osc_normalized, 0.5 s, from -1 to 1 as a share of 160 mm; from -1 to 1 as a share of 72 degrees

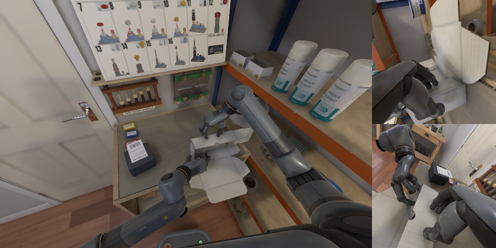R 500 -180 160, -11 -2 -99, 4 100 -2, 41, tips 16 18 123, 26 75 124, 6 76 124, -13 40 67. L 436 -95 83, 88 -7 -47, 8 100 0, 43, tips 17 -18 124, 26 -75 125, 6 -80 126, -13 -40 67. Base. Head -7 47. Camera 127 -10 654, 68 -8 -73, -12 -99 0

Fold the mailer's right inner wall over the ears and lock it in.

[0.000, 0.000, 0.000, 0.000, 0.000, 0.000, 0.05, 0.000, 0.000, 0.000, 0.000, 0.000, 0.000, 0.000, -0.007, -0.001, 0.000, 0.000, 0.000, 0.020, 0.048, -0.013, 0.001, -0.027, 0.075, 0.32, 0.002, -0.038, -0.003, -0.001, 0.053, 0.000, 0.000, -0.024, -0.004, 0.000, 0.000, 0.000, 0.000, 0.000, 0.000, 0.000, 0.000]
